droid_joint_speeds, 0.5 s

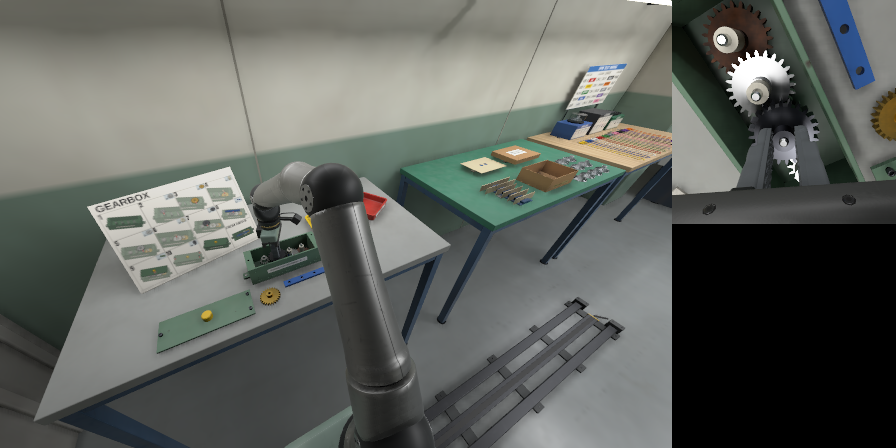R joints 8 38 18 86 -13 58 -54, 620 38 70, 0 0 -100, -92 39 0, 18. Torso joints 487. Base. Camera 10 112 651, 70 -35 -62, -45 -90 0

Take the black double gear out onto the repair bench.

[-0.20, -0.07, 0.04, -0.20, 0.03, 0.26, 0.18, 1.00, 0.000, 0.000, 0.000, 0.000]
